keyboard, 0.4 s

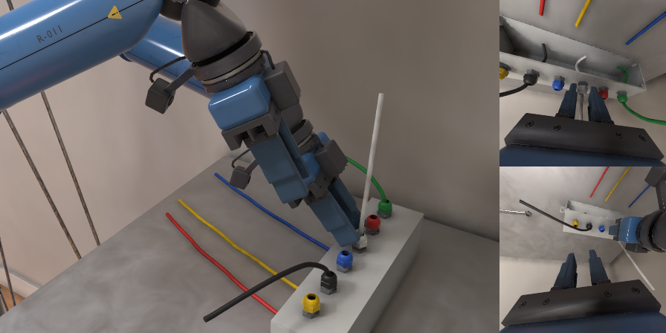R 44 303 498, 45 89 -5, 12 0 99, 26. L 131 442 603, 57 79 -23, 40 -2 92, 24. Base. Camera 549, 0 50 87, 100 0 0

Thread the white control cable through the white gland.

L> a16 r23 w7
